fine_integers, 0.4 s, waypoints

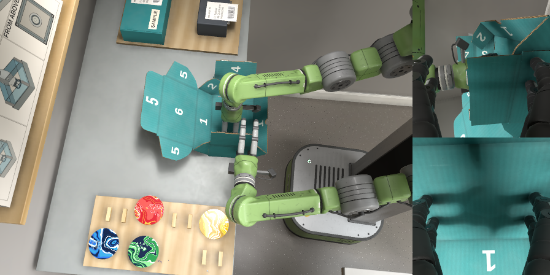R 569 -22 15, 1 0 -100, -7 100 0, 126, tips 18 -74 147, 18 73 147, -18 74 146, -18 -74 147. L 509 76 128, 3 -94 -34, -1 34 -94, 126, tips 19 74 146, 18 -74 146, -18 -74 147, -18 77 146. Base. Camera 572 503 1287, 5 -34 -94, -99 -14 0
56901,-2249,1477,-1139,31326,32,12610,1845,-7430,14674,1842,7339,14701,-1842,7360,14608,-1842,-7435,14675,50939,7607,12792,-343,25545,-17950,12610,1869,7421,14643,1842,-7424,14648,-1842,-7434,14695,-1842,7657,14577,0,0,0

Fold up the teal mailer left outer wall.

56611,-2275,-131,-1044,31401,18,11708,1831,-6668,14973,1842,6954,14870,-1842,7297,14632,-1842,-7233,14676,52421,10001,11226,-263,27100,-15498,12610,1862,7255,14705,1842,-7352,14677,-1842,-7426,14701,-1842,6900,14821,15,-53,-1
